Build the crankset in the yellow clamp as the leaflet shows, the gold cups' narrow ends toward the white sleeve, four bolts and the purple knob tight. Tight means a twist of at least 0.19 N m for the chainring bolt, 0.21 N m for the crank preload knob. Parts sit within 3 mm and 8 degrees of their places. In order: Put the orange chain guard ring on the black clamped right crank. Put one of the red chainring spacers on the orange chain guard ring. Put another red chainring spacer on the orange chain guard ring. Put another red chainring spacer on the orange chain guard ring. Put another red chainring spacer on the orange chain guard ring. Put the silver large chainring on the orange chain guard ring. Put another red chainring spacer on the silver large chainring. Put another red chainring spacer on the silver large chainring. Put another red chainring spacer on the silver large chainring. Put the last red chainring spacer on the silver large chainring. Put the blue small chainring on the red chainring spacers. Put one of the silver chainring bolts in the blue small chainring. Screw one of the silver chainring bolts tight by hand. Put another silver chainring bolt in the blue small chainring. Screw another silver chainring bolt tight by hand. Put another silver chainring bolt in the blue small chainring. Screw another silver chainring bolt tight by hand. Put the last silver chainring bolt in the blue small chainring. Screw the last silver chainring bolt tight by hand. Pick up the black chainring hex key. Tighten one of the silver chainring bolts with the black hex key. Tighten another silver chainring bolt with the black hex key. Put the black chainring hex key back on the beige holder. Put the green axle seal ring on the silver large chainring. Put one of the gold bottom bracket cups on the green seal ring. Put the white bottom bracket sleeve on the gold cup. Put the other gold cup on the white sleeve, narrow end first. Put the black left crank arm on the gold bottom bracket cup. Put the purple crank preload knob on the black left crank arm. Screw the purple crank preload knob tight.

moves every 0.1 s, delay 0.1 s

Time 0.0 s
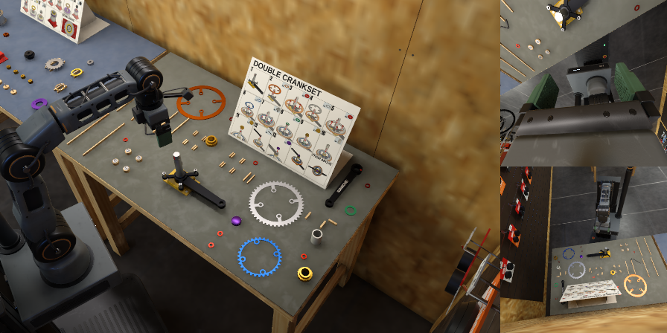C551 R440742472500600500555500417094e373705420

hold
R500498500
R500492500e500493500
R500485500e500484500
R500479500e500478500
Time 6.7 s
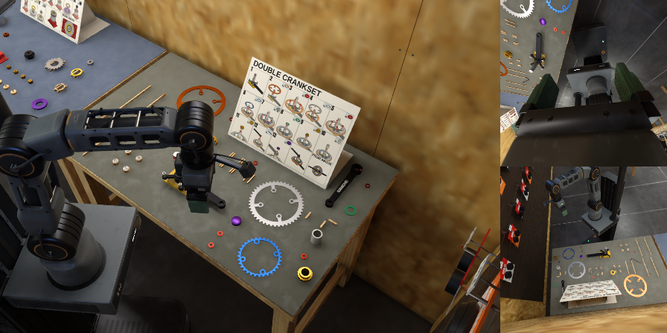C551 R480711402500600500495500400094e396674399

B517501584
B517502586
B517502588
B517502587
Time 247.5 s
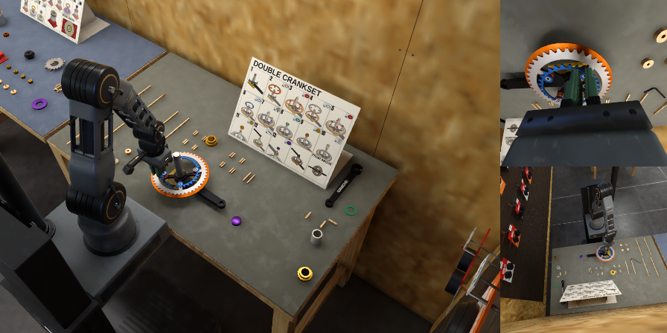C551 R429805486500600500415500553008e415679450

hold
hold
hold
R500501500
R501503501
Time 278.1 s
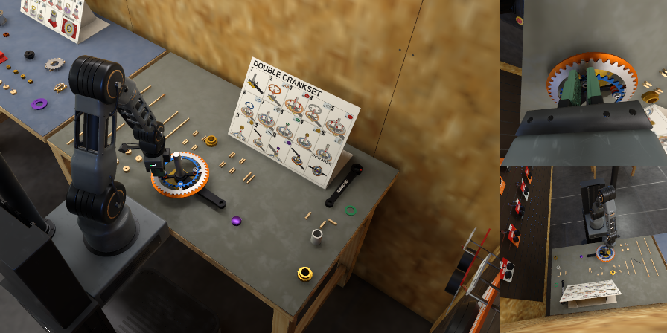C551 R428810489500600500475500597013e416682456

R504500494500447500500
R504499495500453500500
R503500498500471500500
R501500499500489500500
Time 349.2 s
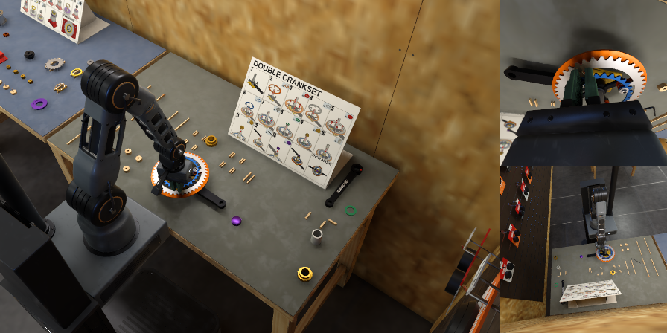C551 R445810475500600500407500537008e425681450

hold
hold
hold
R501500501500499500510
R502500500500497500505
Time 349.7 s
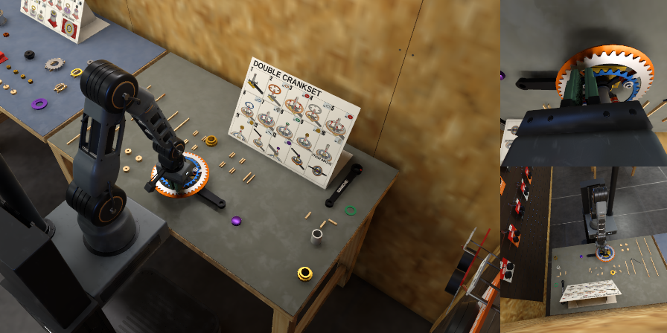C551 R444810475500600500411500545008e425681450

R503500500500488500500
R504500500500476500500
R505500499500464500500
R506500499500456500500
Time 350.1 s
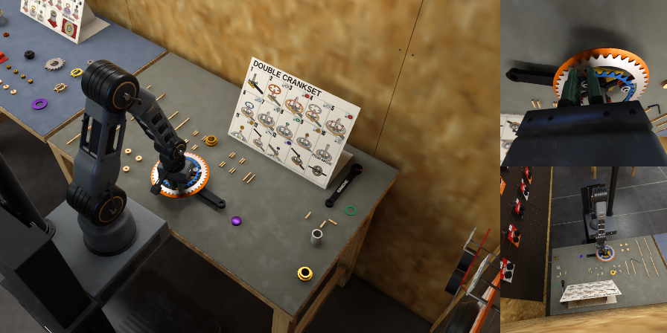C551 R446810475500600500402500522013e425681450

R506500500500453500500
R506500501500452500500
R505500502500452500500
R505500503499452500500
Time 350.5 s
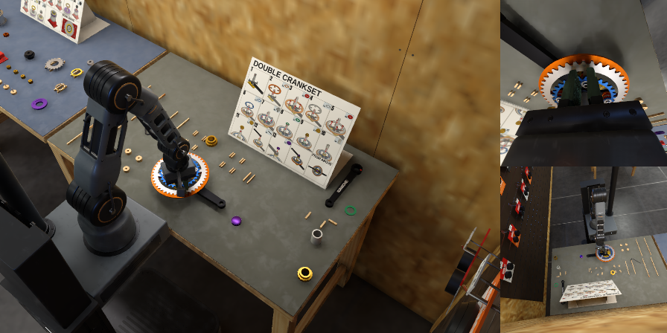C551 R448810475500600500410500455013e426681450

R505500504500454499500
R504499505500460500500
R502499503500476500500
R500500501500491500500
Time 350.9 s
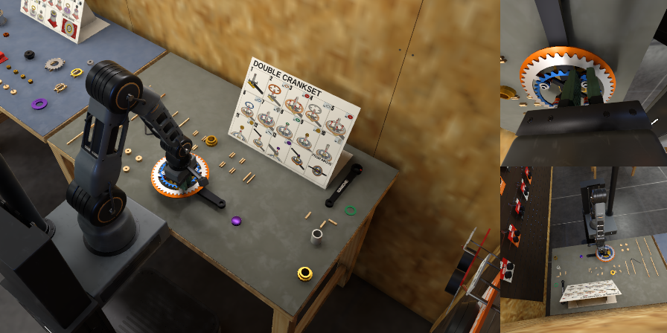C551 R450810477500600500452500412013e427682450

hold
hold
R500500500500500500486
R500500499500503500500
R499500498500513500500
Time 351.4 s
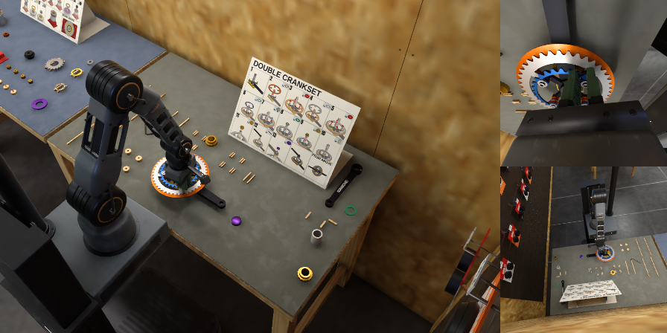C551 R450810477500600500455500411013e427682451

R498500497500524500500
R497500497500535500500
R496500497500543500500
R495500497500547500500
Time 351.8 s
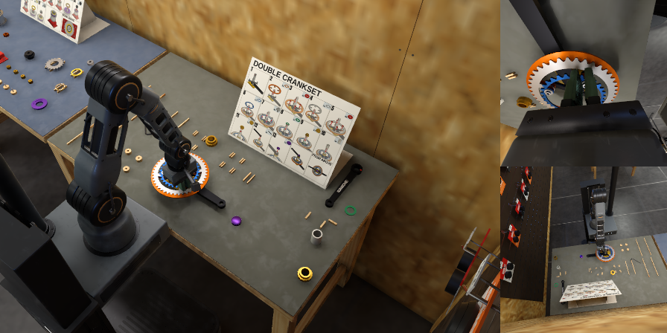C551 R449810476500600500424500435008e427681450

R495500498500548500500
R494500499500549500500
R494500500501548500500
R495500501501545500500
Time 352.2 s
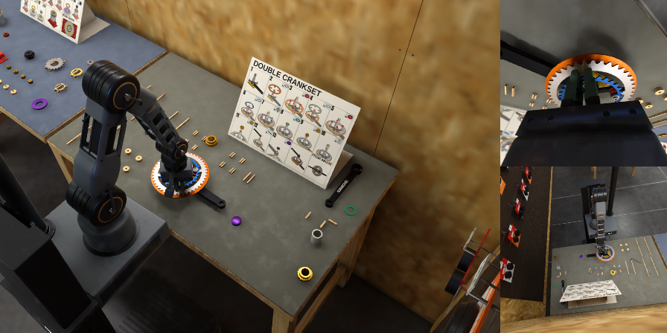C551 R446810475500600500400500508007e425681450

R496500502500540500500
R498500501500525500500
hold
hold
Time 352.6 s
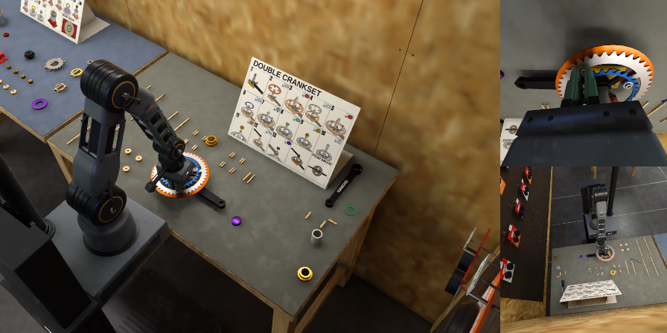C551 R444810475500600500410500544007e425681450

R501500500500500500500
R501500500500500500510
R501500500500500500506
R501500500500498500500
R502500499500488500500
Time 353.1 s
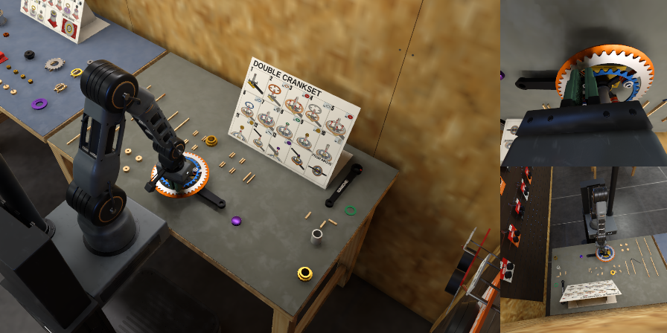C551 R445810475500600500410500544017e425681450

R503500499500476500500
R505500499500464500500
R506500500500456500500
R506500500500453500500
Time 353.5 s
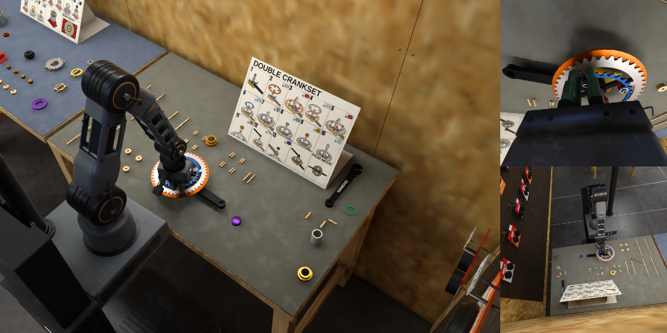C551 R446810475500600500401500514013e425681450

R506500501499452499500
R505500502499451499500
R505500503500452500500
R505500504500455500500
